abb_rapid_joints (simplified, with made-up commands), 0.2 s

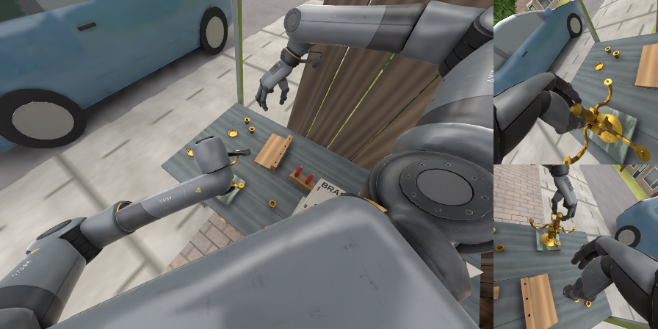R joints 81 87 -84 99 129 -66 -60, 539 -314 346, -7 -13 -99, 17 98 -14, 46, tips 17 15 124, 26 78 125, 6 78 125, -13 40 67. L joints 42 27 -72 120 11 -97 84, 447 -57 245, 0 0 -100, -100 6 0, 25, tips 17 -26 124, 25 -67 125, 6 -68 125, -13 -40 66. Torso joints 752. Base. Head -23 59. Camera 113 -27 751, 47 -20 -86, -39 -92 0
T_ROB_R: MoveAbsJ [81.0,86.6,-83.8,98.5,128.6,-65.9,-59.9], v10, fine, tool0;
T_ROB_R: g_MoveTo 46.3;
T_ROB_R: Set_thumb [17.0,15.4,124.0];
T_ROB_R: Set_index [26.4,78.3,125.2];
T_ROB_R: Set_middle [5.6,78.2,125.1];
T_ROB_R: Set_ring [-13.1,40.3,66.7];
T_ROB_L: MoveAbsJ [42.3,26.8,-71.9,120.1,10.9,-96.6,83.8], v10, fine, tool0;
T_ROB_L: g_MoveTo 25.3;
T_ROB_L: Set_thumb [17.1,-25.6,123.5];
T_ROB_L: Set_index [25.3,-66.8,125.2];
T_ROB_L: Set_middle [5.6,-68.1,125.1];
T_ROB_L: Set_ring [-13.1,-40.2,66.2];
Set_torso [752.0];
Set_base [0.0,0.0,0.0];
Set_head [-22.9,59.1];

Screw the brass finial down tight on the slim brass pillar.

T_ROB_R: g_MoveTo 46.2;
T_ROB_R: Set_thumb [16.9,15.7,124.0];
T_ROB_R: Set_index [26.6,78.5,125.2];
T_ROB_R: Set_middle [5.6,77.9,125.0];
T_ROB_R: Set_ring [-13.1,40.2,66.8];
T_ROB_L: MoveAbsJ [42.3,26.8,-72.0,120.1,11.0,-96.7,83.8], v10, fine, tool0;
T_ROB_L: g_MoveTo 9.2;
T_ROB_L: Set_thumb [17.1,-33.0,122.1];
T_ROB_L: Set_index [24.8,-61.6,123.9];
T_ROB_L: Set_middle [5.6,-63.4,123.8];
T_ROB_L: Set_ring [-13.1,-40.2,64.2];
